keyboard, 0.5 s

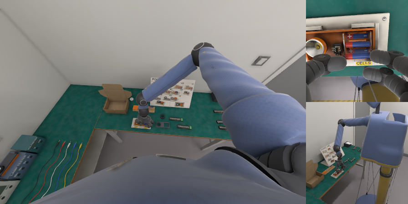R -80 896 367, -5 100 0, 98 5 -21, 30, tips 0 -28 160, 15 29 160, -15 20 158. Base. Head -5 55. Camera 935, 0 82 57, 100 0 0

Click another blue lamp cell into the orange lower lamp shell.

> a1 f9 w1 l1 x16
